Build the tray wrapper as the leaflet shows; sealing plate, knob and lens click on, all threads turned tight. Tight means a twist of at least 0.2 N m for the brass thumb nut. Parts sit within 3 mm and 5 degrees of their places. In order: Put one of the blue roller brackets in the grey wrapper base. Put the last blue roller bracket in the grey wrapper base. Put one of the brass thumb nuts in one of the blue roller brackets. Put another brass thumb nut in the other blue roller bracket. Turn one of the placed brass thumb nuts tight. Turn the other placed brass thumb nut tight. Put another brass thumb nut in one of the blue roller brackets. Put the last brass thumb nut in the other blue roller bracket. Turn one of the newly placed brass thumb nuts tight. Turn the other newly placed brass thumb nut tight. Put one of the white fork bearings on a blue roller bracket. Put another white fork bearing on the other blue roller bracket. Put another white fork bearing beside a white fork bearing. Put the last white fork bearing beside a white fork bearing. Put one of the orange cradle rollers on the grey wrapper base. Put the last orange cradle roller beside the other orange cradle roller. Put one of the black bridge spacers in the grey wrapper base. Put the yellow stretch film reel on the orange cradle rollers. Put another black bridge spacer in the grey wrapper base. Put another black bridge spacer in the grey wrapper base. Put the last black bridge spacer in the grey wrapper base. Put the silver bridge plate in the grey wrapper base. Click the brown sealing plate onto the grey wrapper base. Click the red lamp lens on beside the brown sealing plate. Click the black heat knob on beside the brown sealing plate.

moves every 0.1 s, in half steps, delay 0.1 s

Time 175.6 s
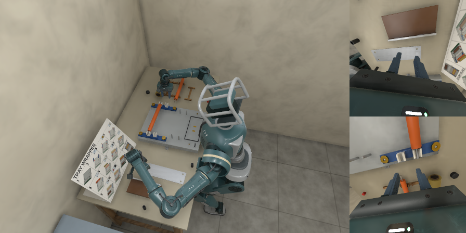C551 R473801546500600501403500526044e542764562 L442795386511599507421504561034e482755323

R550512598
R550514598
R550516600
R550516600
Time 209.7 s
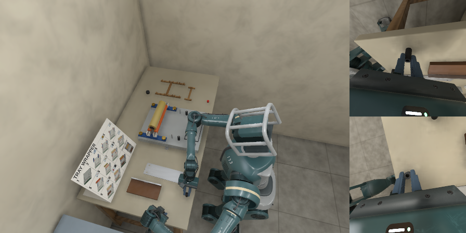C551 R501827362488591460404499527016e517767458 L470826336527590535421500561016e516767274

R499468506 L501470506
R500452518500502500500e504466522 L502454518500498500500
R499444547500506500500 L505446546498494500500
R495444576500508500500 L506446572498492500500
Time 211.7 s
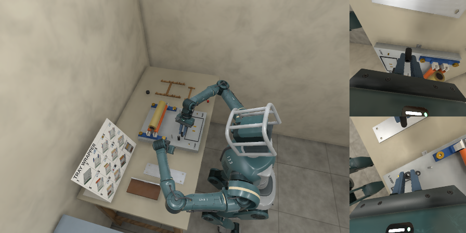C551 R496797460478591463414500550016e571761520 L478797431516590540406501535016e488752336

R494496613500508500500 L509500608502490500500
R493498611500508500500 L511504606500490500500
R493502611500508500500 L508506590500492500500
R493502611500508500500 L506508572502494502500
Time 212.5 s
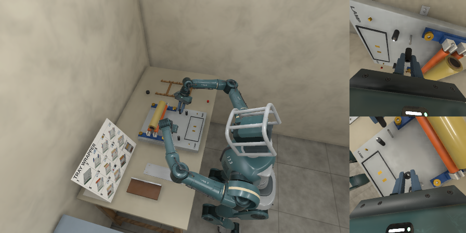C551 R494798506475590465420501560016e582763522 L480799460512590542404500527016e493753364

R496508552502504502500
R498506529
R500502512500502500500
hold
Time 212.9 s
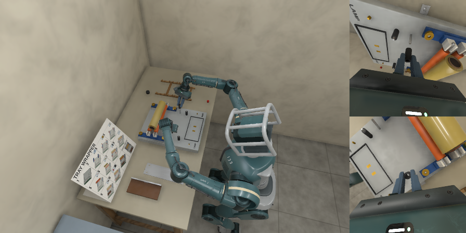C551 R494799514473590466421500561016e581764522 L480799460512590542404500526016e493753364

hold
hold
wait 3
R500512500e500494500 L498512500
R500524500502500498500 L498524498
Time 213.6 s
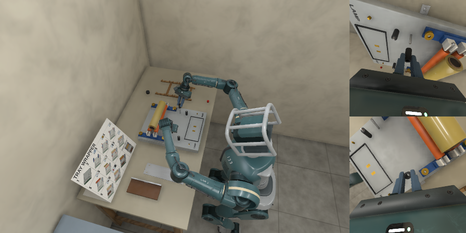C551 R494800514474590466421500562016e582763522 L480799460512590542404500526016e493753364

R500526502 L498526498502500500500
R500524500 L500522498
R500520500 L500518500
R500518500 L500518500
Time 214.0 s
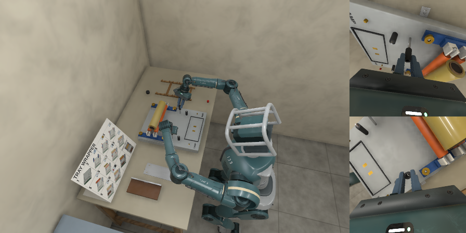C551 R494805514475591466421501562016e582764522 L480804460512590543404500526016e492756363

R500520502 L500522500
R500526500 L500526500
R500528500 L498528500
R502528500 L500528500
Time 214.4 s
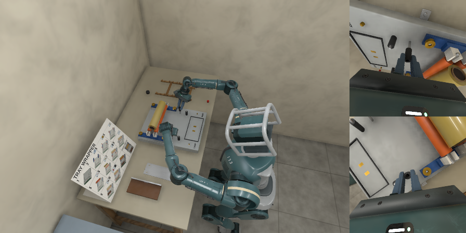C551 R494810514475591466421501562016e582765522 L480810460512590543404500526016e492759363

R500528500 L500530500
R500528500 L500528500
R500522500 L500520500
R500514500 L500514500
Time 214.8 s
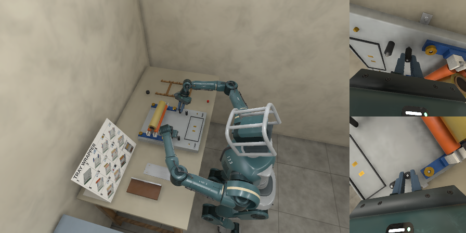C551 R494816514475591466421501562016e583767522 L480815460512590543404500526016e492762363

R500506500
hold
hold
R500502500500500500511 L500502500500500500511
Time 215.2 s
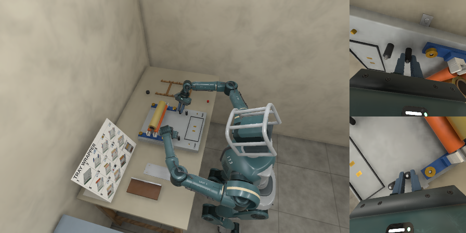C551 R494817514474591466421501562017e583767522 L480816460512590543404500526016e492762364

R500500500 L498500500
hold
R500496500 L500496502
R500494500 L502494502
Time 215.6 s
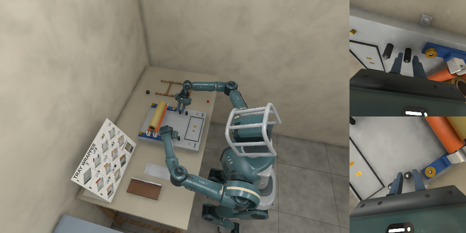C551 R494816514474591466421501562027e583767522 L480816460512590543404500526027e492762364

R500486500 L500488500
R500470500 L500472500
R500454498500500500540 L500454498500500500540
R497448486499504496540 L498448492500504502540
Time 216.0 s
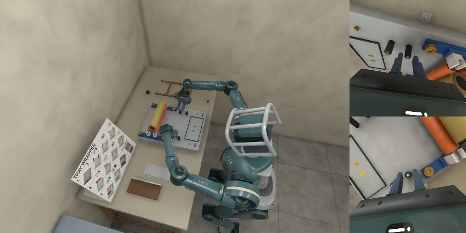C551 R494811514474591466421501562030e582766522 L480810460512590543404500526027e492759363

R492452471501512494540 L492448481499510506540
R486464442502518489540 L482456459496518509540
R481474416501524485540 L473462434494522511540
R476484401501528484539e457482490 L463470414494526513540
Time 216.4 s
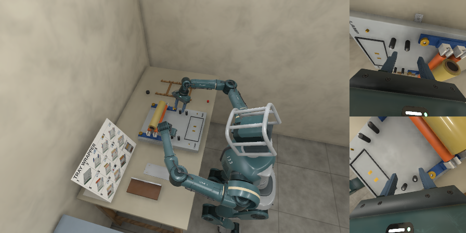C551 R491802500478593471432506573071e578763522 L475799449511592539408494540068e491754357

R475490393501528484500e451480487 L458476402495530515540e485480425
R475496393501530484500e442482483 L458484398495532515534e489484423
R476502390501530485500 L457488396492532514500
R475506393503530485500 L456494399492532514500
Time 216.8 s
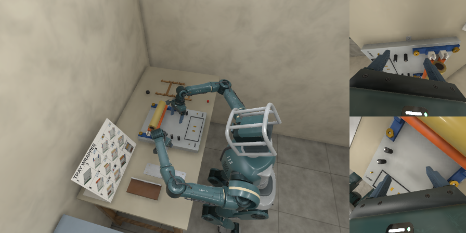C551 R485801477483596477450511586096e566759518 L466796427509594533421487560104e488751341

R475506393503530485500 L456494399492532514500
R475506393504530487500 L457498396492532512500
R476508390504532487500 L457500394492532512500
R476510390504532487500e421480440 L457504396492532512500
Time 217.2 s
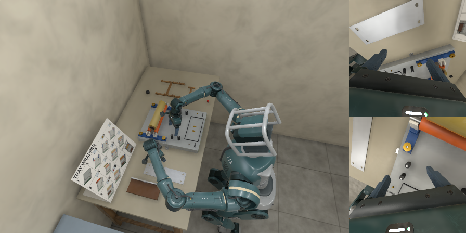C551 R481803457487598483469512594096e549756508 L458795408507596527437483576107e488751326

R475512393504532487500e423478431 L455506397492534512500
R475512393504532489500e426484425 L455510397490534510500
R475514393506530489500 L458514398490532510500
R477514392506530489500 L458518398492532510500
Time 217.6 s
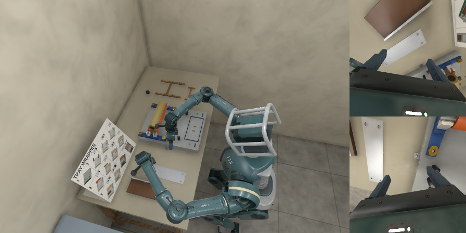C551 R474806431493599491496509600096e533753492 L448798383505598518462485591107e490753315

R477516392506532491500 L458522398491532508500
R477518394506532491500 L461524408491532506500
R476518397507530493500 L466524421493528505500e509502474
R478516407507526493500 L474520442495520505500e506504480
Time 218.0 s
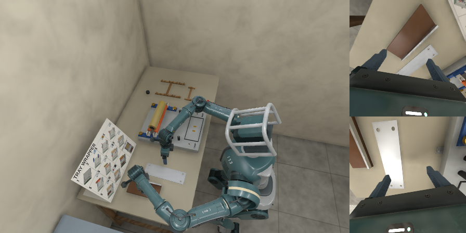C551 R470809411498600497517504599096e521753469 L440802366504599513481488597107e492755307

R483514424505522495500 L484512462497512505500e504504487
R490510451504516497500 L493506485
R495506473502508500500 L497500496498502500500
L500498502
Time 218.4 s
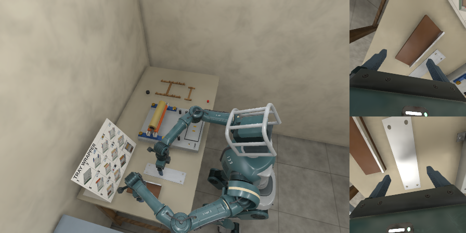C551 R467811399500600500529500596096e518754455 L438804361503599511487490599107e493755305

hold
hold
hold
hold
hold
